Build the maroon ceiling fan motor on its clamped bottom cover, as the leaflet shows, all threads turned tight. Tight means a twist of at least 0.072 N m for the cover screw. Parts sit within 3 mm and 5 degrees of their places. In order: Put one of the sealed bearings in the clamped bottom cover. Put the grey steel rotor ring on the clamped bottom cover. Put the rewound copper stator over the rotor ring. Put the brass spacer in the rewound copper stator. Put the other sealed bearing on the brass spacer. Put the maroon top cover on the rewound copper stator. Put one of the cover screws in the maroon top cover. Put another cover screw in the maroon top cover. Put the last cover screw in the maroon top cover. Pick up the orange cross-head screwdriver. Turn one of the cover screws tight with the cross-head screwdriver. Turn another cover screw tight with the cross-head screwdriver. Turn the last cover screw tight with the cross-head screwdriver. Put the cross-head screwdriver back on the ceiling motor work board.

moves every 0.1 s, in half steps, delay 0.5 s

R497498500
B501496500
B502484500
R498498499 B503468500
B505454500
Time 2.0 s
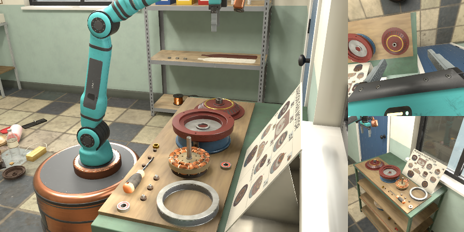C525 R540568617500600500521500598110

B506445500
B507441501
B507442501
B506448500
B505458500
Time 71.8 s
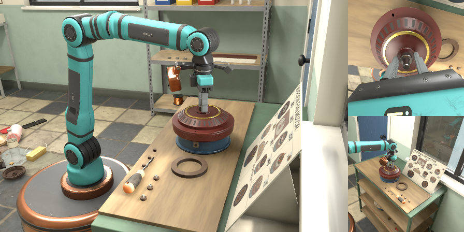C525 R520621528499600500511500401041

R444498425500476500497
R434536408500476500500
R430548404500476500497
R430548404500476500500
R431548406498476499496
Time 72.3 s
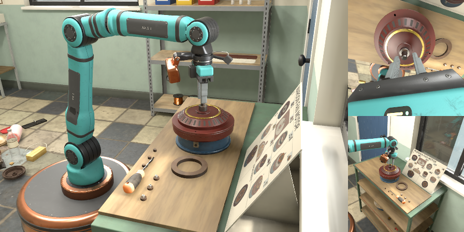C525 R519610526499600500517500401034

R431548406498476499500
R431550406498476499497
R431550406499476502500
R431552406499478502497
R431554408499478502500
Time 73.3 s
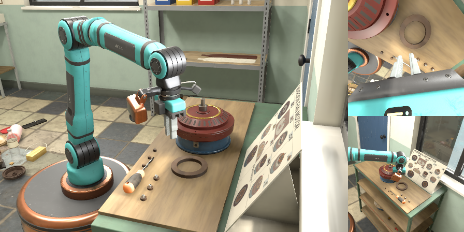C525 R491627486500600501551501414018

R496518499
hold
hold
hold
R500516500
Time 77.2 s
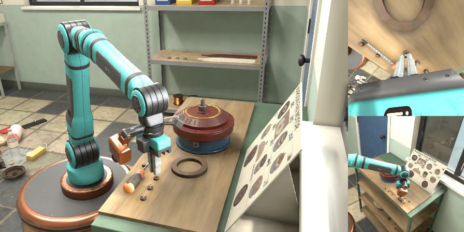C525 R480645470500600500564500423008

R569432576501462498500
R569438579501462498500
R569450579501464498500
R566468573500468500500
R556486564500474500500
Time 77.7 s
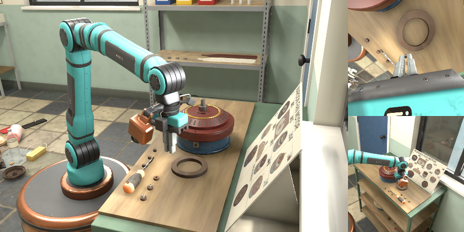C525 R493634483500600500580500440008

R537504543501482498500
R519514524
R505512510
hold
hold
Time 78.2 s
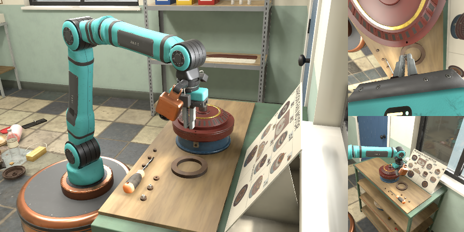C525 R508623499499600500593501463008

hold
R499504502
R497510500
R497512500
R496510502
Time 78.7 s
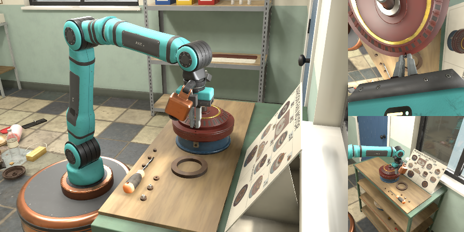C525 R512625503500600501595500469008

R497508503
R497506503
hold
hold
hold
R500498503
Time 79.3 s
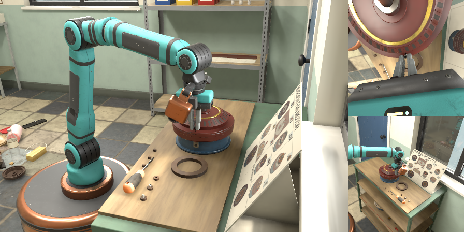C525 R512628503500600501595500469008

R500500503
R499502502
R499502502
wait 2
R497498503
hold
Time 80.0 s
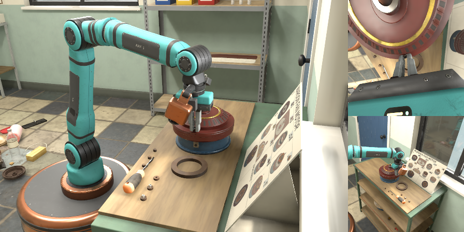C525 R512629503500600501595500469008

hold
R497496503499500502507
R497494503
hold
R499494502
hold
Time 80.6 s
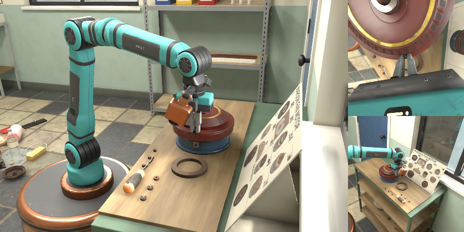C525 R512630503500600500595500469008

hold
hold
hold
R499478502500492500500
R494460498500478500500
R478456476501452498500
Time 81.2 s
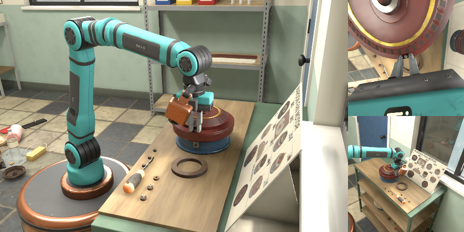C525 R512629503500600500595500469015

R460470452500426497500
R444492430500408500500
R438508425498400499500
R440524426500398500500
R441536428498398499500
R443542429500400500500
R443544429498400499500
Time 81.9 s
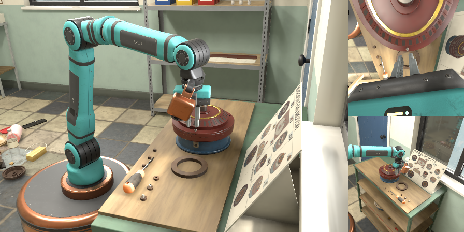C525 R509623499500600501600500493015

R441542428498400499500
R438538428497400500500
R438526425497400500500
R440518426499402502500
R446516432500414500500
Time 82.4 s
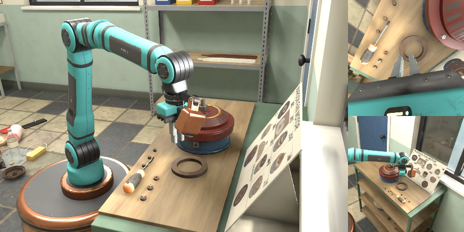C525 R496629483500600501577499564015

R455518445500432500500
R471522467500458500500
R485524487
R494518498
hold
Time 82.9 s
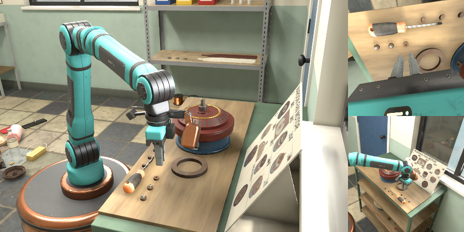C525 R483637466500600500512500599015

hold
hold
hold
hold
R502516501
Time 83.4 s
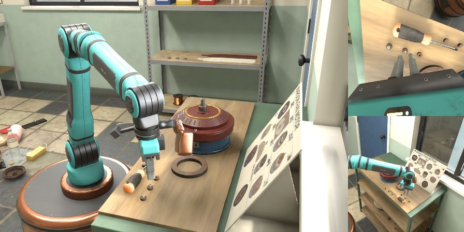C525 R477642459500600501480499598015

R501534498
R501542498
R499534502
R497518503
hold
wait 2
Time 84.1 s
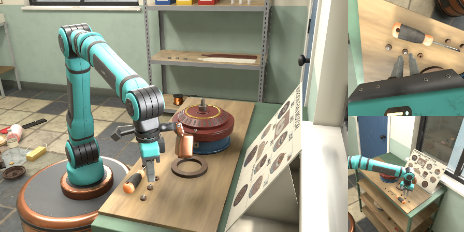C525 R477645458500600500480500598015

R500498503500500500497
hold
R499496502500500500497
R499496502
R499496502498500499497
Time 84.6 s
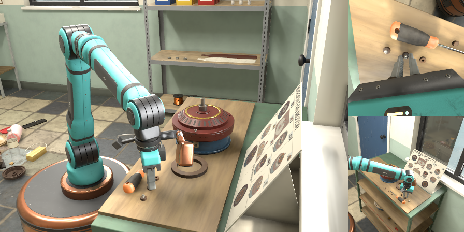C525 R477650458500600500480500598015

hold
hold
hold
R497492503
R497486503
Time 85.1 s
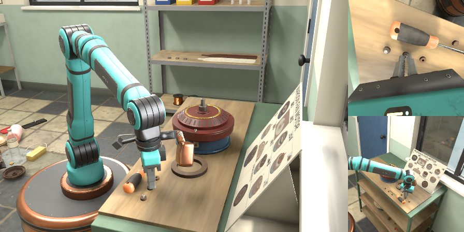C525 R478650458500600501480499598009

R497478503
R500470503500498500500
R502466510500492500500
R504464520500484500500
R509464542500472500500
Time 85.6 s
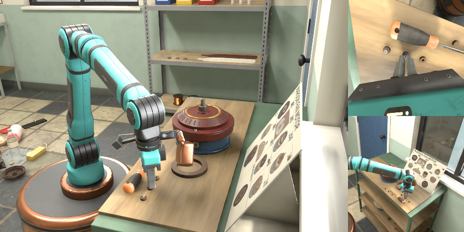C525 R478650458500600500480500598008

R514464560500462500500
R519464572500454500500
R519462575500452500500
R519462575500452500500
R519462575500452500500
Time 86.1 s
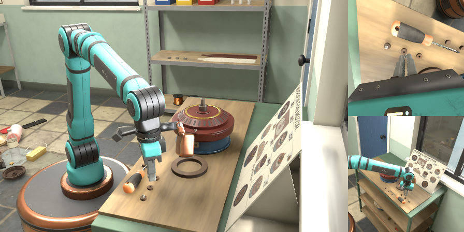C525 R478644460500600500474500597008

R519460575500452500500
R521458574500452500500
R519458572500452500500
R519456572503454500500
R516456573503454500500
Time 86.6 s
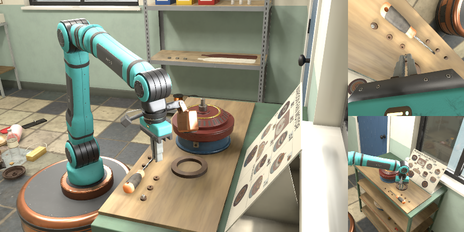C525 R482636475500600500443500582008

R518456571501454498500
R518454571500452500500
R519454572500452500500
R518454571500452500500
R518456571500452500500
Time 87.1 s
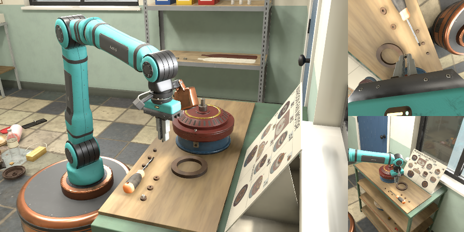C525 R487628491500600500417500556008

R518456571500452500500
R519458572500452500500
R518464577500454500500
R520474578501454498500
R520488581503454500500
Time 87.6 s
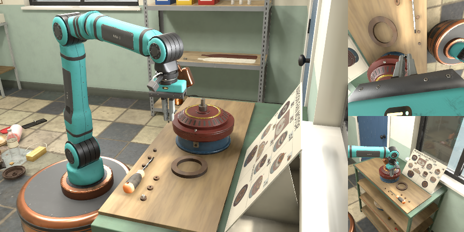C525 R491618506500600500403500523008

R520500581502452501500
R520518578500452500500
R519528575500452500500
R519538572501452498500
R518540568500454500500
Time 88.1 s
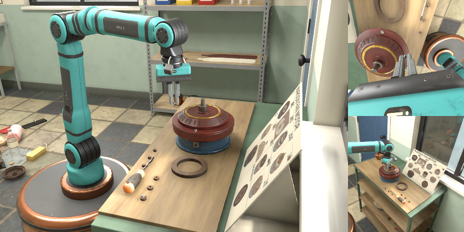C525 R496611522500600500401500487008

R516542561500456500500
R514538554500462500500
R510534538501474498500
R504528522501486498500
R501518508
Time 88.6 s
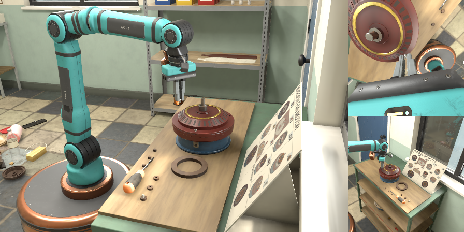C525 R500616538500600500412500452008

hold
hold
hold
hold
hold
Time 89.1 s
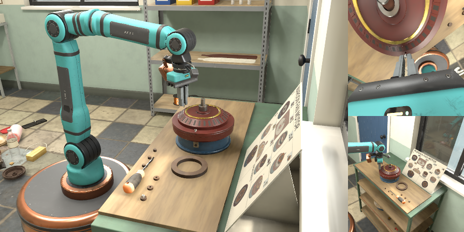C525 R503625547500600500425500434008

hold
hold
R497498500
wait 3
R499502502
R499508502
R499512502
R497512503
R497508503
R499506502
hold
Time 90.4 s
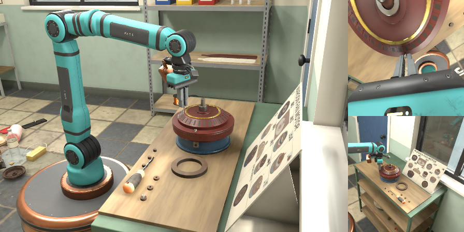C525 R503625547500600500425500434008

hold
hold
hold
R497500503
R497502503
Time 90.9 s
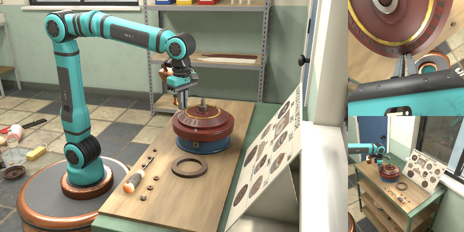C525 R503628547500600500425500434008

hold
R499502502
hold
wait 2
R499496502500500500508
R499494502
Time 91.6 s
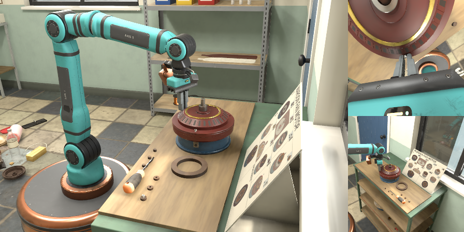C525 R503629548500600500425500434008

hold
hold
R497496500
hold
hold
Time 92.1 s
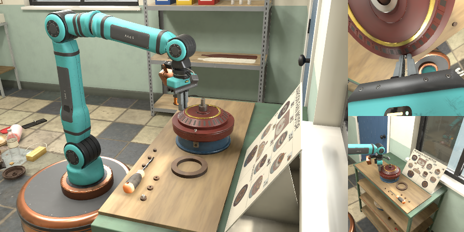C525 R503629548500600500425500434012

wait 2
R499476502500504500500
R497454495500508500500
R487440463500516500500
R475442425500526500500
R467452395500532500500
R463460383500534500500
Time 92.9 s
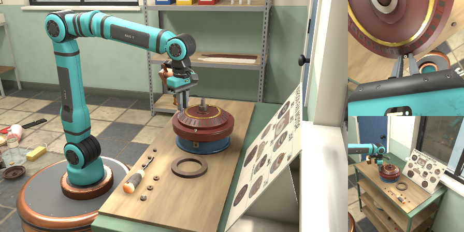C525 R503629547500600500425500434016

R462474379500534500500
R462490379499536502500
R460510381499536502500
R462526382497536500500
R462536382497534500500
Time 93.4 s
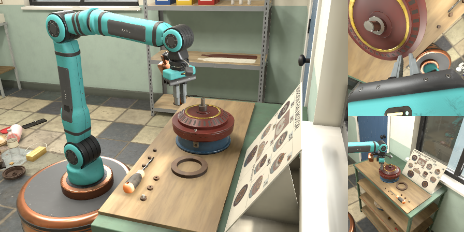C525 R500618537500600501417500444016

R463542383497534500500
R465544385499534502500
R464546386500536500500
R462542385500536500500
R462540385497536500500
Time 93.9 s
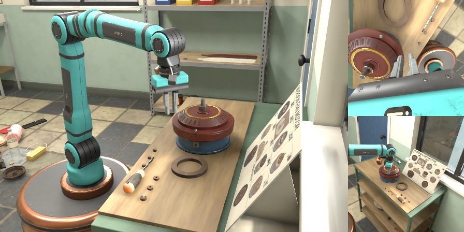C525 R492617510500600501405500468016

R462536385497534500500
R462534385497534500500
R462528382500534500500
R463526383499534502500
R467528397499530502500
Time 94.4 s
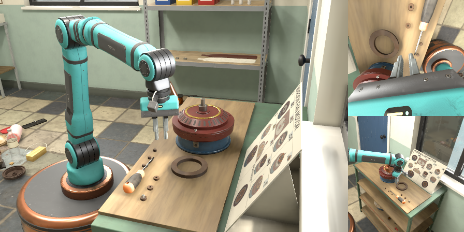C525 R484627485500600501400500495016

R473530418497522500500
R484532452498514499500
R490528478
R497518497
hold
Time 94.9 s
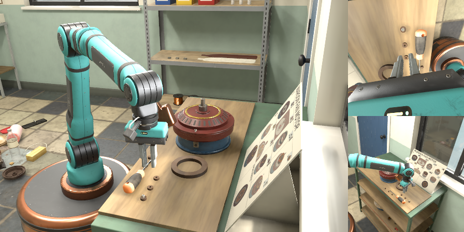C525 R476635458500600501402500521016

hold
hold
R500516500
R500534500
R500542500
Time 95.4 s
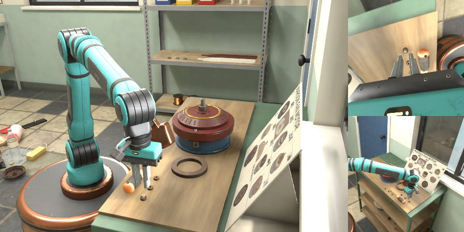C525 R473642447500600501405500532016

R500534503
R499520504
hold
R499500502
hold
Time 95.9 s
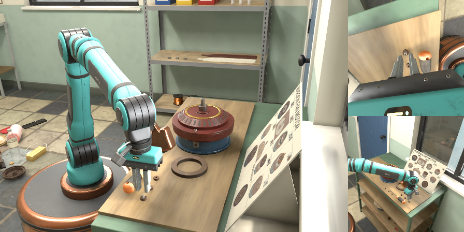C525 R473646447500600500405500532016

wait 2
R499496502500500500497
R499496502500500500496
hold
R499496502500500500497
hold
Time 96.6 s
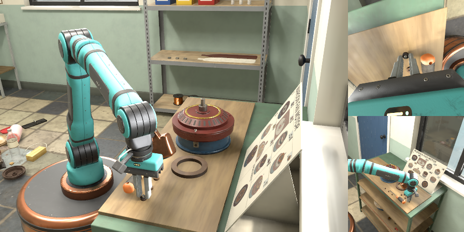C525 R473650447500600500405500532016

hold
hold
hold
R499492504
R499486504
